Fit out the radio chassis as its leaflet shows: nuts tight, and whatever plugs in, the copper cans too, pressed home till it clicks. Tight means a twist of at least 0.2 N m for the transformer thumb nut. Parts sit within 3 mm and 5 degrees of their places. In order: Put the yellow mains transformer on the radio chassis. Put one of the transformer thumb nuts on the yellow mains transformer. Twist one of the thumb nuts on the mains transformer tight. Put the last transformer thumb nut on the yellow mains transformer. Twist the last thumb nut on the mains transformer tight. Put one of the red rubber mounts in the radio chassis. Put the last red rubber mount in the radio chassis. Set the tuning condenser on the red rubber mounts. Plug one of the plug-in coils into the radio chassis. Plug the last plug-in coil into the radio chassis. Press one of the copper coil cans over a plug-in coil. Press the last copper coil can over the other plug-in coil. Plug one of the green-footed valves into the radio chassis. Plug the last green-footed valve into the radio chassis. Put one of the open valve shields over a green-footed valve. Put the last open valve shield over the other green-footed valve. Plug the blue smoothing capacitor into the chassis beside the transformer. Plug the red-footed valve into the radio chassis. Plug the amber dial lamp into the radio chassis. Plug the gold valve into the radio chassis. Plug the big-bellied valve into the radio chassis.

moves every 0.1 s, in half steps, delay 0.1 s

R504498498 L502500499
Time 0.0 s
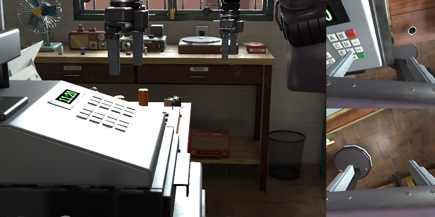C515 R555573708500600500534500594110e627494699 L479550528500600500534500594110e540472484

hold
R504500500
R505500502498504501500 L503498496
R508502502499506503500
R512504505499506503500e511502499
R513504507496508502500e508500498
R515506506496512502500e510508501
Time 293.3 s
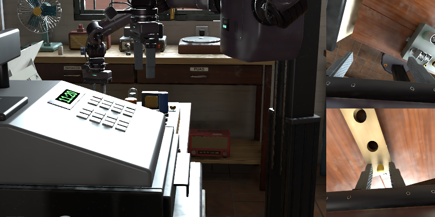C515 R429632788500600500405501531032e495527788 L486562581500600500472500596110e561476578

hold
hold
hold
hold
hold
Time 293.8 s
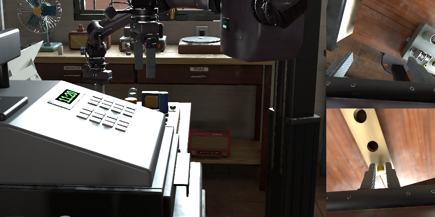C515 R429632788500600500405500531013e496527788 L486562581500600500472500596110e561476578

R504496498
R505480497
R507460492
R514444476
R524434457
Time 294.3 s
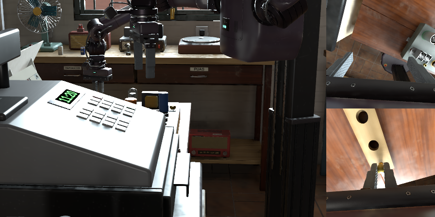C515 R429628787500600500405500531012e497525790 L486562581500600500472500596110e561476578

R534436438
R541442425
R545448416e511482508
R548454412499500498500
R548460412
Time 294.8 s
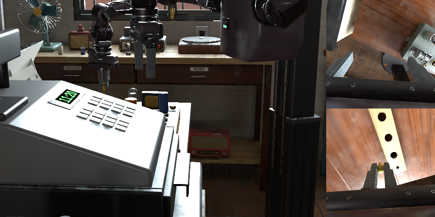C515 R438612770499600501405499531012e505520797 L486562581500600500472500596110e561476578

R549462410
R549466410
R550468409e480474479
R549470407499500498500e474466473
R549470407e471464468
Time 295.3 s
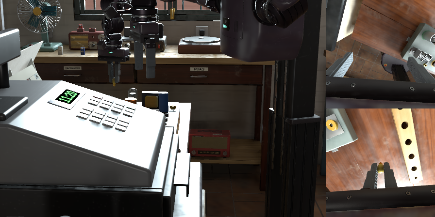C515 R452602746499600500405499531012e504516795 L486562581500600500472500596110e561476578

R552474408e466464459
R550474409e465460453
R550476409e462466448
R549476407e462462439
R551476406499500498500e464456431
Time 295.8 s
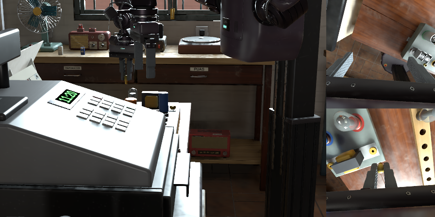C515 R465595720499600501405499532012e495506785 L486562581500600500472500596110e561476578

R550476409e467464427
R550480409e468476424
R552482408e469482419
R550486409e475482413
R549490407e484470404
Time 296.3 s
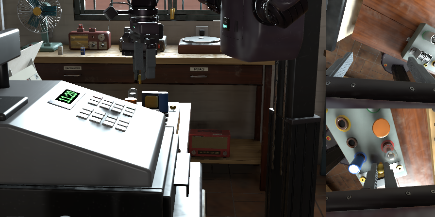C515 R479589694500600501405499532012e486497764 L486562581500600500472500596110e561476578

R549494407e489474401
R550500409e490492403
R551512410e492508402
R549524414e495518400
R545544420e497530403
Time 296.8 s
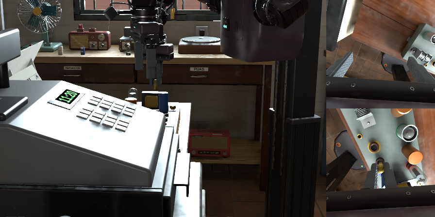C515 R493590668500600501405499532012e483493737 L487562580500600500472500596110e561476578

R539560433e500540413
R525570454e498550435
R516572475e495556457
R507560492e494548476
R503544501
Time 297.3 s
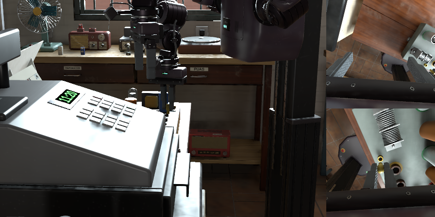C515 R502606651500600501405500532012e483504716 L487562580500600500472500596110e561476578

R502522504
hold
R501500502
hold
hold
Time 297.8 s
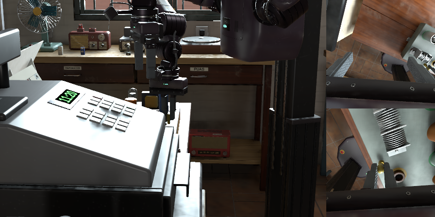C515 R502612651500600500405500532012e482509714 L487562580500600500472500596110e561476578

R501500506
R503504510
R503506510
R503506510
R503504510
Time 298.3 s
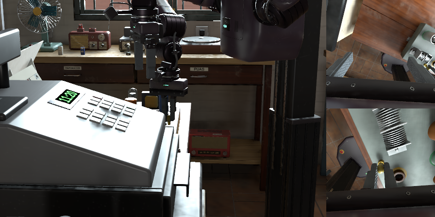C515 R502614652500600500405500532012e482509715 L486562580500600500472500596110e561476578

R503504510
R503506505
R502508504
R501508502
R501508502
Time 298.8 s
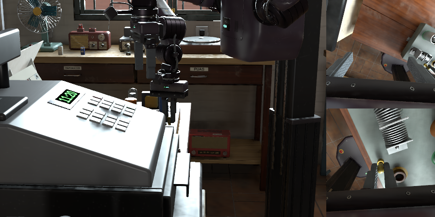C515 R502616653500600500405500532012e481510715 L486562580500600500472500596110e561476578

R502508504
R502510504
R501510502
R501508502
R501508502
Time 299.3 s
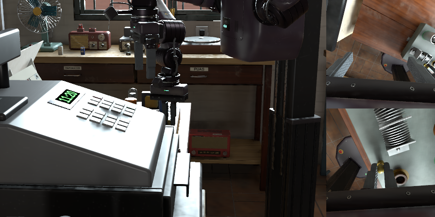C515 R502618653500600500405500531012e481512714 L486562580500600500472500596110e561476578

R501510502
hold
hold
R501504502
R501500502500500500515
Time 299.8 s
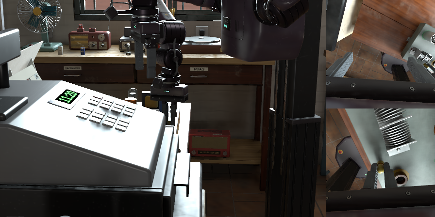C515 R502618654500600500405500531012e481512714 L487562580500600500472500596110e561476578

R501500502500500500512
hold
hold
hold
hold
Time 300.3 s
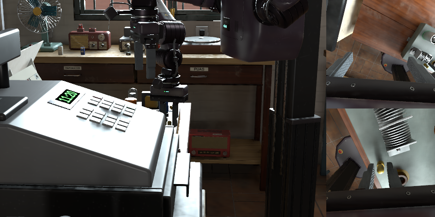C515 R502619653500600500405500531024e481513714 L486562580500600500472500596110e561476578

R501494502
R499476503
R497456504500500500526e500470513
R485438510e503458521
R469428515e500456537
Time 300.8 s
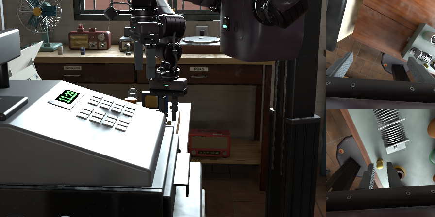C515 R501612654500600500405500531024e482509716 L486562580500600500472500596110e561476578

R445436525e498462547
R425452534e498470551
R409470538e497482549
R406486540e497492540
R406500540e497498531
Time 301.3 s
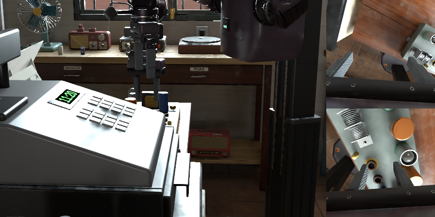C515 R482599661500600500405500531050e481500729 L486562580500600500472500596110e561476578

R406506540e497502524
R406512540
R406514540
R407516542
R407518542
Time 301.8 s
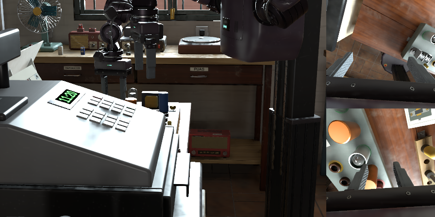C515 R455601672500600501405500531050e480501735 L486562580500600500472500596110e561476578

R407520542
R407518539
R414518535e491546480
R424520532e492550477
R445524528e495542471
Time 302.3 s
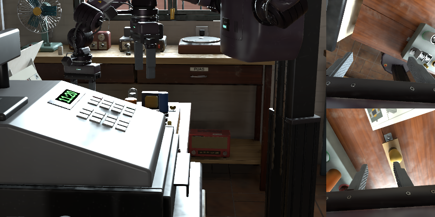C515 R429607682501600500405500532050e478509733 L486562580500600500472500596110e562476578

R465522519
R485512510
R497502504
hold
hold
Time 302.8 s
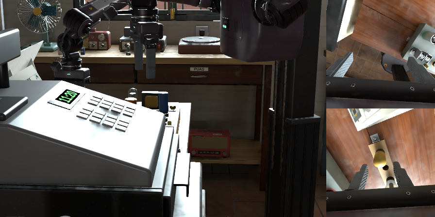C515 R422611685500600501405500531050e478515729 L486562580500600500472500596110e562476578

hold
hold
R503500505
R504500507
R503500505
hold
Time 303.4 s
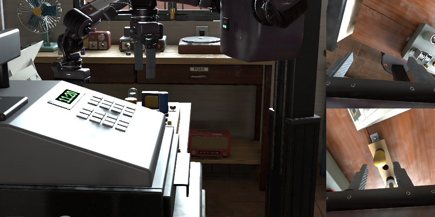C515 R422611685500600501405500531050e478515730 L486562580500600500472500596110e562476578

hold
R506514503
R506532503e496536493
R505542504
R502546504
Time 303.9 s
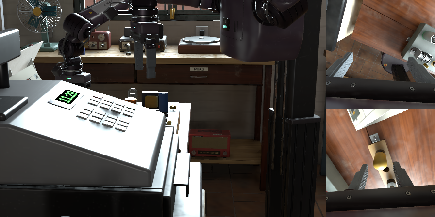C515 R422616685500600501405500531050e477518730 L487562580500600500472500596110e562476578

R504544503498500501500
R504536503
R504524503
R504516503
R504508503
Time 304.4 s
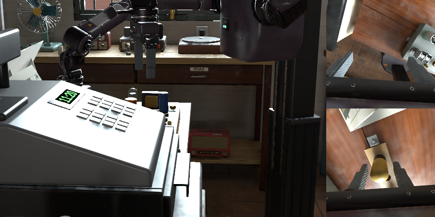C515 R422626685500600500405500532050e477525728 L486562580500600500472500596110e562476578

hold
hold
R504498503500500500467
hold
hold
hold
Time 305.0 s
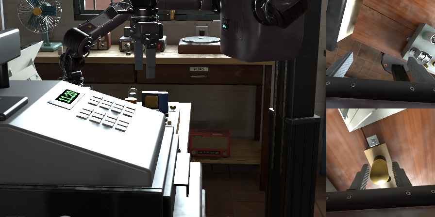C515 R422627685500600500405500531039e477526728 L486562580500600500472500596110e562476578

hold
hold
R504494503
R504478503
R505458502
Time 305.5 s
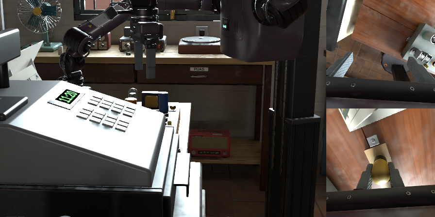C515 R422626685500600500405500531029e477526728 L486562580500600500472500596110e562476578

R509434500
R516418500
R529406495e503444519
R544404492e507438521
R559410486
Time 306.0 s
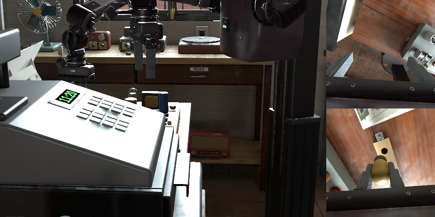C515 R427605684499600500405499532029e477514734 L486562580500600500472500596110e562476578

R571420484e512448523
R583436482e515448519
R593448479e517450514
R600460475e515458507
R605472475e512472505
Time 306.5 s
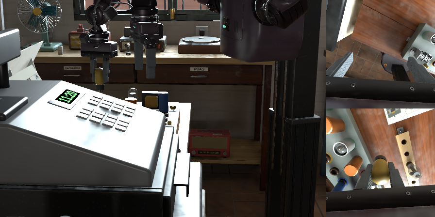C515 R448587679499600500405499532029e481498743 L486562580500600500472500596110e562476578

R605478475e511474499
R605482475e511472492
R606490474e507482485
R606502474e501496477
R600520475e494510472
